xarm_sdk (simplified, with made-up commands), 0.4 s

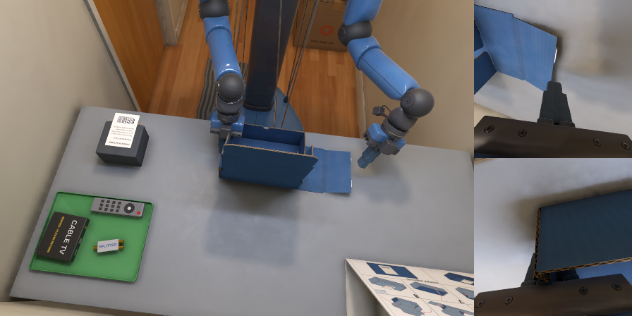R 497 -118 21, 38 -1 -93, 3 100 0, 14. L 511 302 73, 39 -27 -88, 9 96 -25, 0. Base. Camera 923 -73 896, -41 0 -91, -11 99 5
right.set_servo_cartesian([497.1, -118.3, 21.0, 179.9, 22.2, 178.1])
right.set_gripper_position(130)
left.set_servo_cartesian([511.4, 302.0, 72.6, -163.9, 23.8, -178.5])
left.set_gripper_position(0)
base.move(0.0, 0.0, 0.0)

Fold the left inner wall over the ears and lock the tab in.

right.set_servo_cartesian([499.9, -117.7, 12.2, 180.0, 24.1, 178.1])
right.set_gripper_position(40)
left.set_servo_cartesian([513.8, 305.0, 36.4, -160.0, 23.0, -177.5])
left.set_gripper_position(10)
base.move(-0.1, -0.1, 0.0)
